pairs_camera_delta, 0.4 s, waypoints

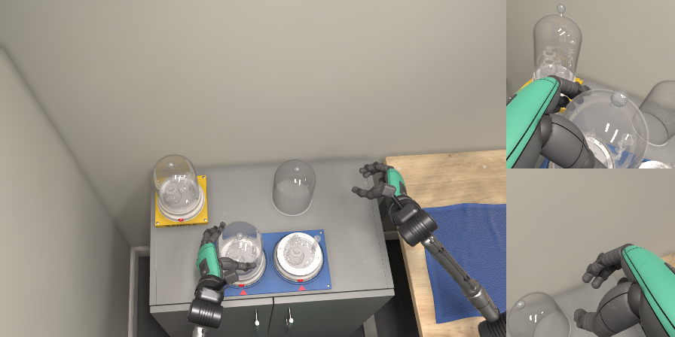R 262 30 1258, -62 -1 79, 51 -77 39, 36, tips 15 21 124, 24 72 126, 6 72 125, -10 40 66, -22 39 60. L -46 191 1289, 58 -17 80, 62 72 -30, 96, tips 22 20 119, 25 -106 124, 5 -103 126, -12 -99 122, -28 -100 105. Camera 1406, 1 -44 -90

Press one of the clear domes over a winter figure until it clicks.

R: position x=-1 y=-1 z=+2 rotation rx=-0.1 ry=+0.1 rz=+0.0 grip=-1 thumb thumb_x=+0 thumb_y=+0 thumb_z=+0 index index_x=+0 index_y=+1 index_z=+0 middle middle_x=+0 middle_y=-1 middle_z=+0 ring ring_x=+0 ring_y=+0 ring_z=+0 little little_x=+0 little_y=+0 little_z=+0 | L: position x=+4 y=+12 z=+18 rotation rx=-1.5 ry=-0.3 rz=-0.4 grip=-1 thumb thumb_x=-6 thumb_y=-24 thumb_z=+5 index index_x=-5 index_y=+17 index_z=+4 middle middle_x=-1 middle_y=+6 middle_z=+1 ring ring_x=+0 ring_y=+2 ring_z=+0 little little_x=+1 little_y=+0 little_z=+0
